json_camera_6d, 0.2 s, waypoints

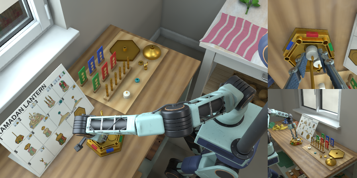R -155 217 1287, 11 29 95, -93 -30 20, 34. Base. Camera 1242, 1 -59 -81
{"arm": {"position": [-0.155, 0.217, 1.287], "rotation": [-0.344, 0.908, -0.240, -0.932, -0.299, 0.205], "gripper": 0.034}, "base": [0.000, 0.000, 0.000]}

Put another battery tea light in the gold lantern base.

{"arm": {"position": [-0.155, 0.224, 1.297], "rotation": [-0.334, 0.911, -0.241, -0.936, -0.290, 0.199], "gripper": 0.025}, "base": [0.000, 0.000, 0.001]}
